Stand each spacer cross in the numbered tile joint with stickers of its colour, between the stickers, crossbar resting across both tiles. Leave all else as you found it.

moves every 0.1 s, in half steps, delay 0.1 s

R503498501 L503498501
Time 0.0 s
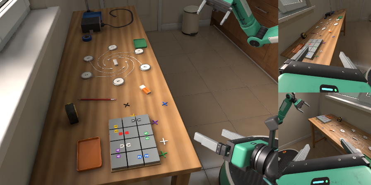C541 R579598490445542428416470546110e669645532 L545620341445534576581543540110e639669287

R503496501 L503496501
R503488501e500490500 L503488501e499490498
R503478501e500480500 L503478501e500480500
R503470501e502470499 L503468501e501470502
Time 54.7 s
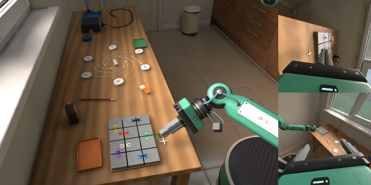C541 R579538490445542428416470546110e669585532 L511638355417549474452413490002e629626314

L481492515596452510500
L481494515593446503500
L480498516590442495500
L480502516588440487500
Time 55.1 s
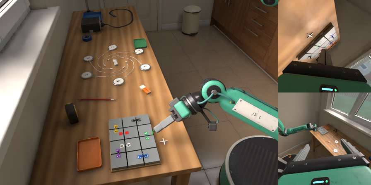C541 R579538491445542428416470546110e669585532 L506637359424563482474445420002e630634339

L480506513582438482500
L483514511568442479500
L488518511550452478500
L492514506529470486500
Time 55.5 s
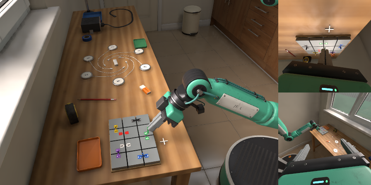C541 R579538491445542428416470546110e669585532 L502640361441580491509495401002e620633364

L498510501511486495500
L503504498502496499500
L502500499
hold
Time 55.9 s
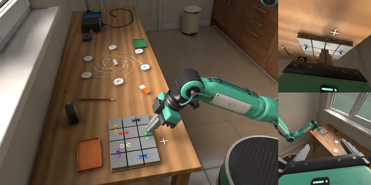C541 R579538491445542428416470546110e669585532 L501641361444582491515500401002e618633367

hold
hold
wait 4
L502498496
hold
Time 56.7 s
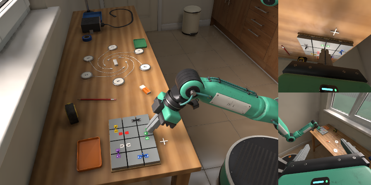C541 R579538491445542428416470546110e669585532 L501641362444582491515500401002e618633367

hold
hold
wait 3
L502502499
L502506499
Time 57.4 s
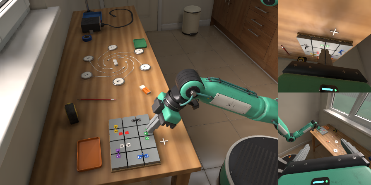C541 R579538491445542428416470546110e669585532 L501642361444582491515500401002e618633367

L501508497
L501506497
L502504499
L501504502
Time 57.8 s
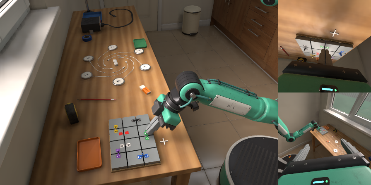C541 R579538491445542428416470546110e669585532 L501643361444582491515500401002e619633366

hold
L501500502
L501500502
L501500502
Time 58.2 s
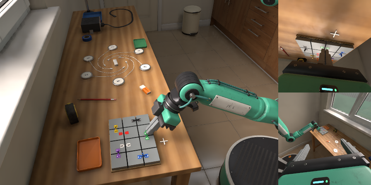C541 R579538491445542428416470546110e669585532 L501644362444582491515499401002e619633367

L501500502
hold
L502504499
L502508499
L502510499502500499500
L502508499
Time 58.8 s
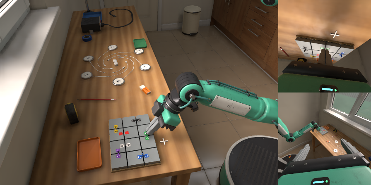C541 R579538491445542428416470546110e669585532 L501645362444582491515500401002e619633367

L502508499
hold
hold
hold
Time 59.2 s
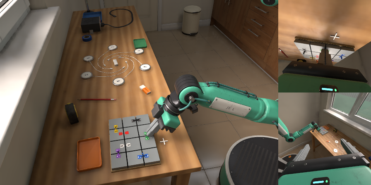C541 R579538491445542428416470546110e669585532 L501647361444582491515500401002e620633367

L500498500500500500512
hold
L502498499
hold
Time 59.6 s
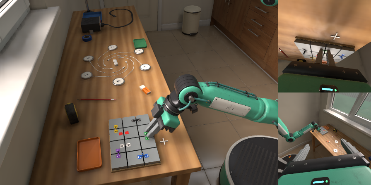C541 R579538491445542428416470546110e669585532 L501647362444582491515500401014e619633367

hold
L502498499
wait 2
L503490501498504501500
L506480498493512500500
L517470496475534502500
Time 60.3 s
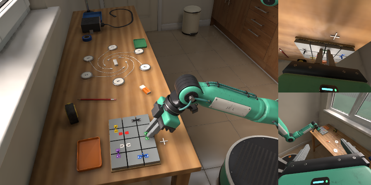C541 R579538491445542428416470546110e669585532 L501645362444582492513499401014e620633365

L527466497456560503500
L534472497443576502500
L537482497435584500500
L537490497431586501500
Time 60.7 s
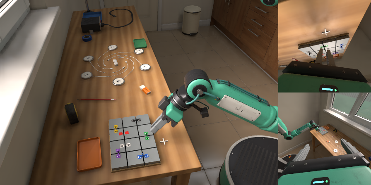C541 R579538491445542428416470546110e669585532 L507639361438578490469465412014e624633342

L537494497429584502500
L537498497428580500500
L537500497426580501500
L535502498423578501500
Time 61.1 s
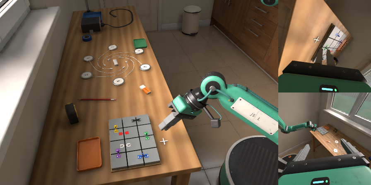C541 R579538491445542428416470546110e669585532 L515639361432572489432431475014e624624311

L534504497422576499500
L532504498421574500500
L531508499419572501500
L528510498418570500500
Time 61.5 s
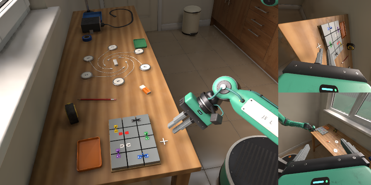C541 R579538490445542428416470546110e669585532 L522640361425565489441441555014e615607289

L525512498418566500500
L517516496422558499500
L508518497435548500500
L501514497461528500500
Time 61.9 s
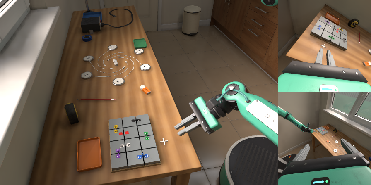C541 R579538490445542428416470546110e669585532 L526644360419558489478489597014e602594281

L496508498484510498500
L497502499497502499500
hold
L503498501
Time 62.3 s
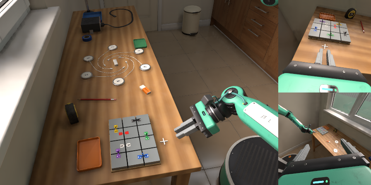C541 R579538490445542428416470546110e669585532 L525646360419557489487501599014e600593281

hold
hold
hold
hold
L503498501
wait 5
L496502501
L486506500
L477512498
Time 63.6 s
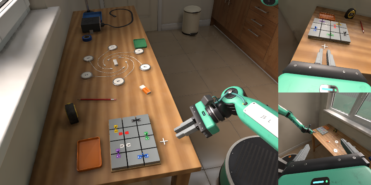C541 R579538490445542428416470546110e669585532 L524646360419557489486500599014e599593282

L473518496
L473518496
L476516497500502500500
L485512496
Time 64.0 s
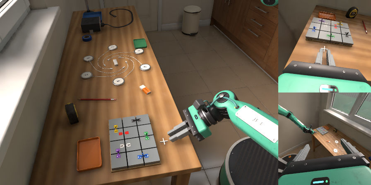C541 R579538490445542428416470546110e669585532 L518650360419557489487500599014e598595283

L492508498
L497502499
hold
L502496499
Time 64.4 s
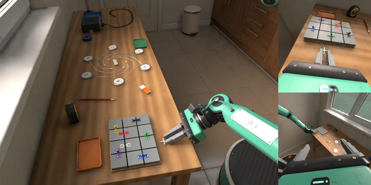C541 R579538490445542428416470546110e669585532 L516652359419557489487500599014e598595284

hold
L502498499500500500486
L503498501
hold
hold
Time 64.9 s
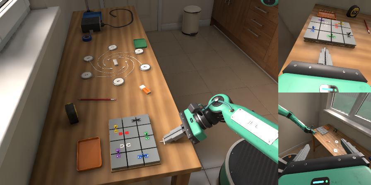C541 R579538490445542428416470546110e669585532 L516652359419557489487500599002e598595284

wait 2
L500488500503496501500
L497476499507490500500
L491464497524468503500
L483458497542442505500
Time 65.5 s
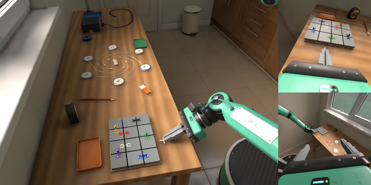C541 R579538490445542428416470546110e669585532 L515649359419558487481496598002e598597285

L476462497556424508500e531590578
L472468497561414512500
L472476495560410518500
L473480496558410522500
